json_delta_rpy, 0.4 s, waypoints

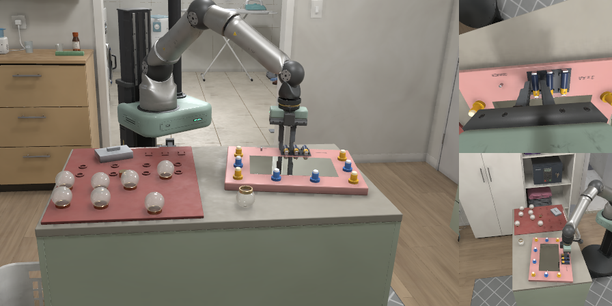R 673 69 44, 1 -1 -100, 65 76 0, 20. Base. Camera 1679 -988 563, -72 60 -35, 63 78 3

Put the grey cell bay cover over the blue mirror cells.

{"arm": {"position": {"x": -4.9, "y": -32.7, "z": 39.9}, "rotation": {"roll": 0.0, "pitch": -0.1, "yaw": -3.3}}}
